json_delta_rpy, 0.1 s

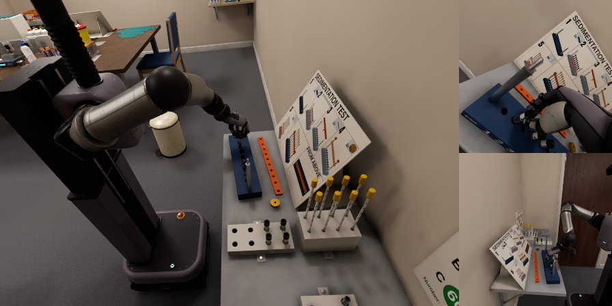R 462 75 888, 0 0 -100, 100 0 0, 8, tips 13 28 104, 20 49 106, 5 49 105, -9 36 47. Base. Camera 470 -620 1437, -6 74 -67, 100 -1 -9

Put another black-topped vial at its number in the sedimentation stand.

{"arm": {"position": {"x": 0.1, "y": 0.2, "z": -3.0}, "grip": 0.00}}
